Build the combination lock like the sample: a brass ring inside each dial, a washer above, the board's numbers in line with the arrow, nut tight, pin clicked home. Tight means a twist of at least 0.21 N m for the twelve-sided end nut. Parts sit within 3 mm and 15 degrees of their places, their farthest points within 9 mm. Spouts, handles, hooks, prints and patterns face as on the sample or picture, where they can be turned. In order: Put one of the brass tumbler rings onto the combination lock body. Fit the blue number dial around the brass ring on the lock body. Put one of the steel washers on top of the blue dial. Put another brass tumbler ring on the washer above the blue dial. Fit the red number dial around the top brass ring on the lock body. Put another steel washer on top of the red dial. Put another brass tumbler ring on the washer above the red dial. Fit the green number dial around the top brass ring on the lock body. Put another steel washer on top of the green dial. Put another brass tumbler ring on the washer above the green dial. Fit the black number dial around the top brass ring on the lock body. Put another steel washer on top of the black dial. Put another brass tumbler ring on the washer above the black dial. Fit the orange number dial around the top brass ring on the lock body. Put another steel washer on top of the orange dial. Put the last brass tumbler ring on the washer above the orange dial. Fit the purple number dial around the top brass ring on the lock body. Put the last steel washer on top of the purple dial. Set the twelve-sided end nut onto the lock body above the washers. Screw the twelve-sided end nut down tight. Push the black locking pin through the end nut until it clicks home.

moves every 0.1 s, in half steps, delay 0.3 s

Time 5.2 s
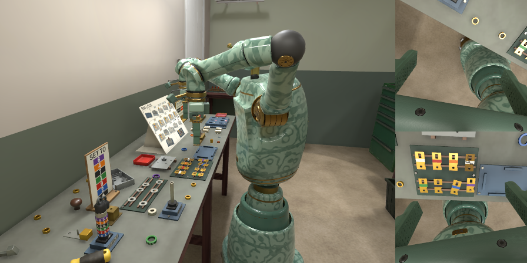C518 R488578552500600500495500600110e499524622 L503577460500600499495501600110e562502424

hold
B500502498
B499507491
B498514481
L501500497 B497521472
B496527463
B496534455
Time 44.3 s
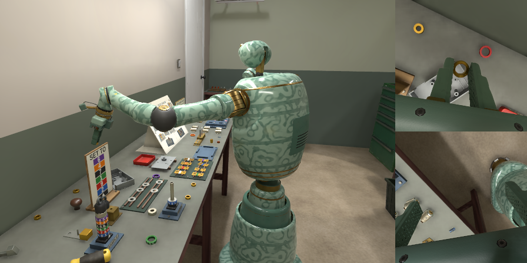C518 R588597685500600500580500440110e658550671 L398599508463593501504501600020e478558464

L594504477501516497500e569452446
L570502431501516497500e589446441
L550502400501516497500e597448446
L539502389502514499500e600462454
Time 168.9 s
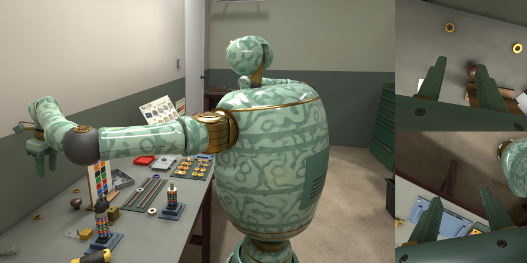C518 R568596584500600500552500414050e637550569 L378601441480598505523500597038e439556387

hold
L471506485500502500500
L444518472500504500500
L437548468500506500500
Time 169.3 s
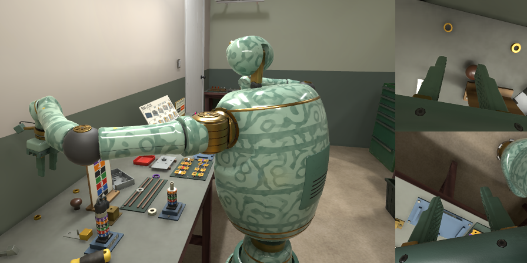C518 R568596584500600499552500415050e637550569 L378601441480598505524500597038e439556387

L444576472500510500500
L468596482501512502500
L486604492501512502500
L499598496499510503500
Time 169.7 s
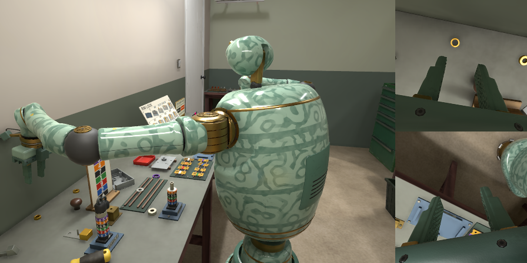C518 R568597584500600499552500415050e637550569 L365613435482598506529500596038e437560392

L501578497499508503500
L501546497
L502516499500502500500
hold
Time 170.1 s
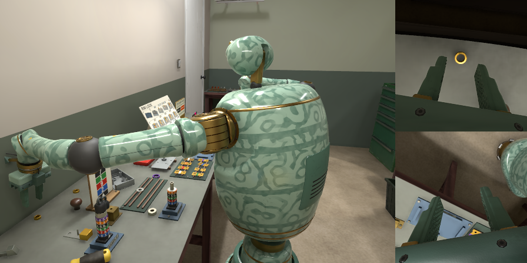C518 R568597584500600499552500415050e637550569 L365630435481598507535500594038e437567394

L500498500
hold
hold
L503522503
L505544507502500499500
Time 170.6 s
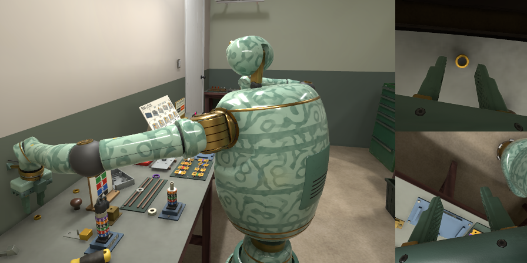C518 R568597584500600499552500415050e637550569 L365632435482598507536500593038e437568395

L504550505
L501536502
L500518500
hold
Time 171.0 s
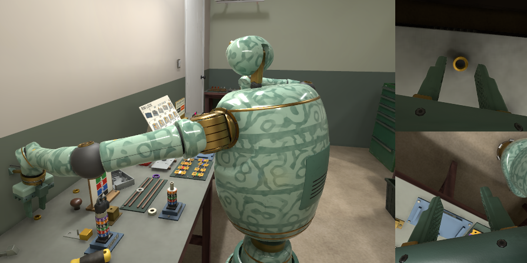C518 R568597584500600499552499415050e637550569 L365640436482598508536499593038e437571396

hold
hold
hold
hold
L502498499
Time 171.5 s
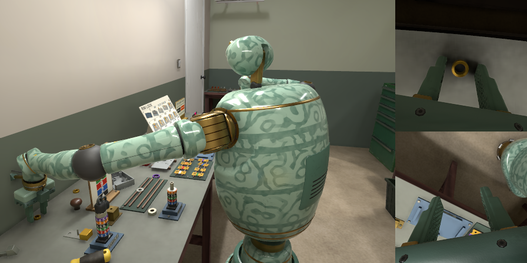C518 R568597584500600499552500415050e637550569 L365642436482598508536499593038e437572397

hold
hold
hold
L502498499500500500462
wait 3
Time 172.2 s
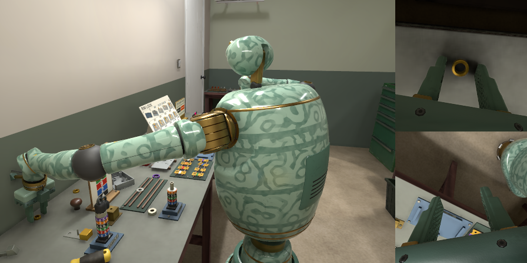C518 R568597584500600499552500415050e637550569 L366642436482598508536499593037e437572397

L500482500500502500500
L500448500500504500500
L518420491501512502500e506460455
L548408473500526500500
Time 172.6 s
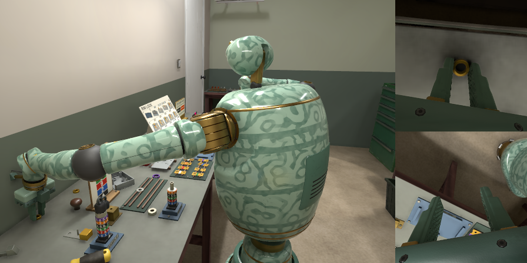C518 R568597584500600499552499415050e637550569 L366641436482598508536499593020e437571396

L579416455500534500500
L601432445499538498500
L612446440501538497500
L616450439501538497500
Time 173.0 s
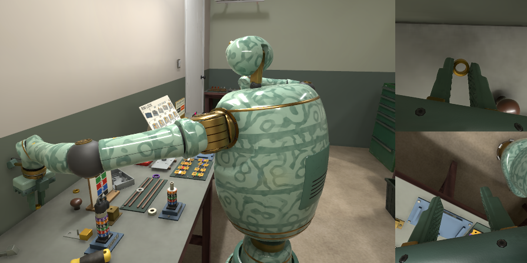C518 R568597584500600499552499415050e637550569 L372625433482598510547500588020e441563382

L616448450499538498500
L616446467499540498500
L608446508499540496500
L591448560500538496500
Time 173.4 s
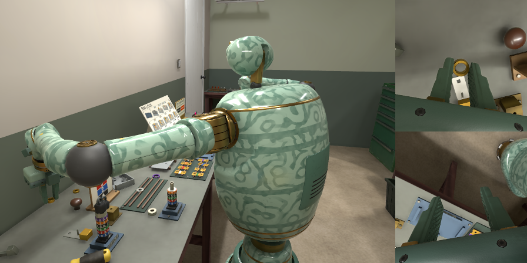C518 R568596584500600499552499415050e637550569 L397613420485598515571500570020e456556360

L577450597499538498500
L572452610499540498500
L572454612501540497500
L570456612501538497500
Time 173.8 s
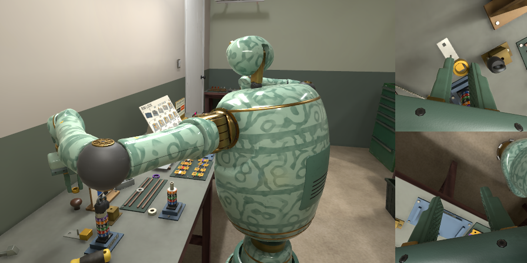C518 R568597584500600499552499414050e637550569 L416602429490598517587500549020e459554357

L559482593502534499500e448508565
L538522560500528500500
L519538527502518499500
L507526506502508499500
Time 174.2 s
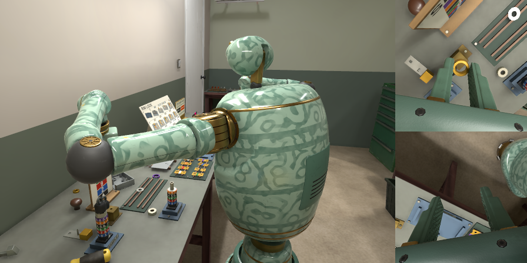C518 R568597584500600499552499415050e637550569 L430594450495598519597500524020e447557371

hold
L500500500500500500500
hold
B500498502
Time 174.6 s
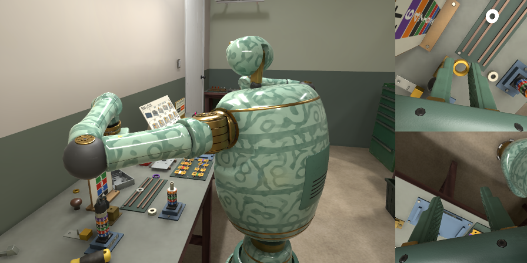C518 R568596584500600499552500415050e637550569 L432600454497598520599500516020e446558372

L501498497 B501491509
B502481520
B503470531
B503461540
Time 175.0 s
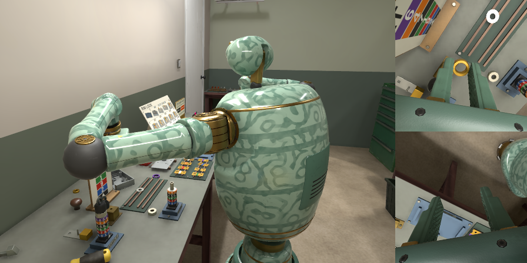C518 R567596584500600500552500415050e637550570 L432600454497598520599499516020e448558372

B505454548
B506447555
B507442561
B507439564
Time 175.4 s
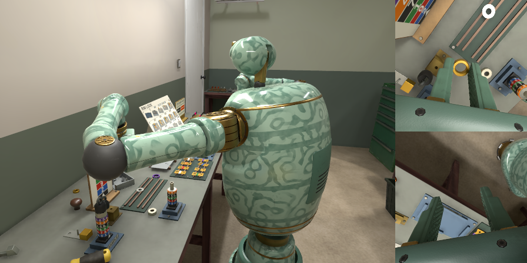C518 R562596594500600500560500420050e632550589 L440600451495598519597499525020e465558372

B508439565
B508439564
B507441561
B506445557
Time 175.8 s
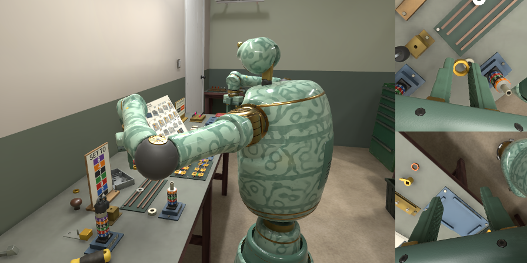C518 R548596612500600499575500434050e619550618 L457599448491598518590500544020e495558374

B505452550
B504459543
B503468534
B502477524
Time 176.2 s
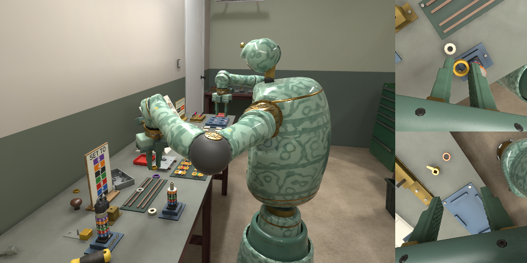C518 R534597625500600499585499447050e602550643 L472599449489598516581500558020e520558382

B501488513
hold
hold
hold
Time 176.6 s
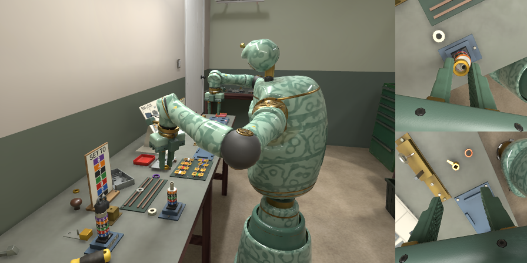C518 R527597630500600499589499453050e594550653 L478599449487598515577500564020e532558386

hold
hold
hold
hold
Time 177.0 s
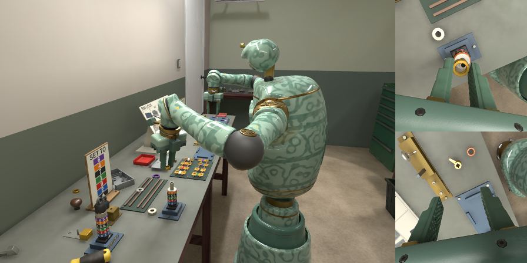C518 R527597630500600500589500454050e594550653 L478599449488598516577499564020e532558386

hold
hold
hold
hold
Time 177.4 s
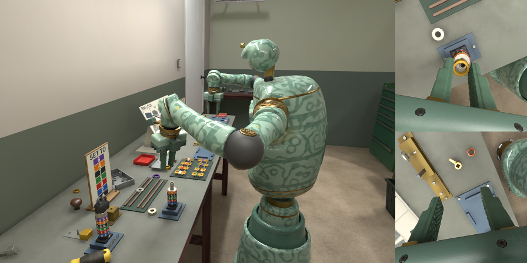C518 R527597630500600500589500454050e594550653 L478600449488598516577500564020e532558386

hold
L514520497
L524540495
L523554493
L514556497
L506554500498500501500
L502548499
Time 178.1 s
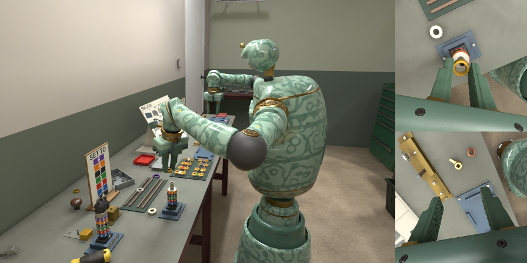C518 R527596630500600500589500454050e594550653 L481606448488598516576499564020e535558385

L500538500
L502530499
L502518499
hold
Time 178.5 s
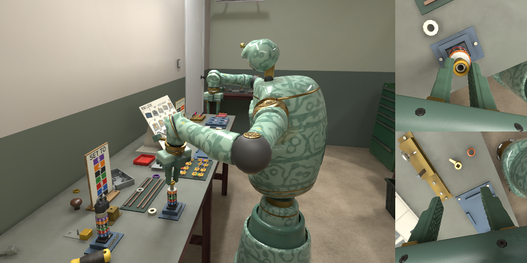C518 R527597630500600500589499454050e594550653 L482616448487598515577500564020e536560385

hold
L500502500500500500528
hold
hold
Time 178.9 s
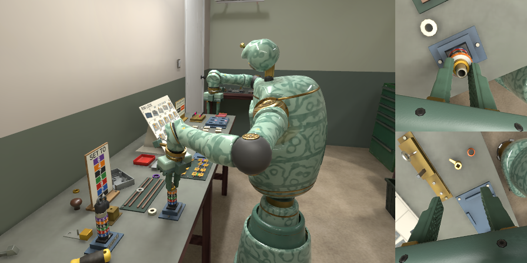C518 R527597630500600500589500453050e594550653 L482619448487598515577500564020e536560384

hold
L502492499
L500464500500504500500
L501432502500510500500
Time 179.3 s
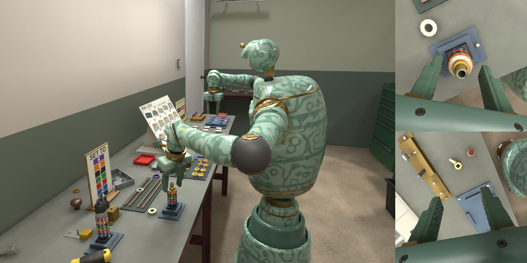C518 R527597630500600500589500454050e594550653 L482619448487598515577500564048e536560385

L497410510500520500500
L494408524500528500500
L480448555497530497500
L467498583494532496500
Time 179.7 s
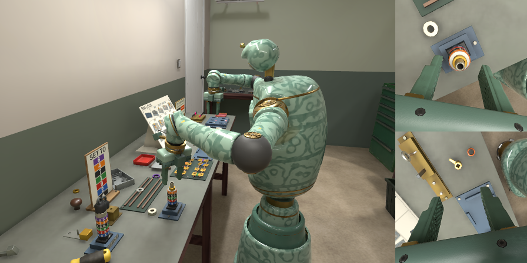C518 R527596630500600500589500453050e594550653 L481605449488598516582500557048e535559385

L460530598492532495500e393520573
L463540600490532495500
L465540599489532498500
L464542597489532498500
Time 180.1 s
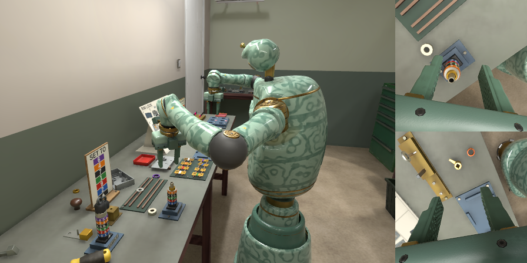C518 R526597630500600500589499454050e594550653 L475604466495599513593500536048e518561395

L462542598489532498500
L460542598491532499500
L462542598489532500500
L461544596490532502500
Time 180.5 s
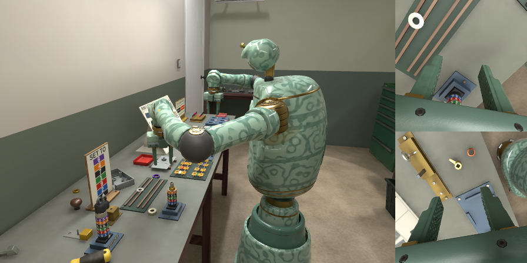C518 R527597630500600500589500454050e594550653 L467613486500600505599500514048e500566415

L461548596494532502500
L465556588499530503500
L478564560501526502500
L488566530501522502500
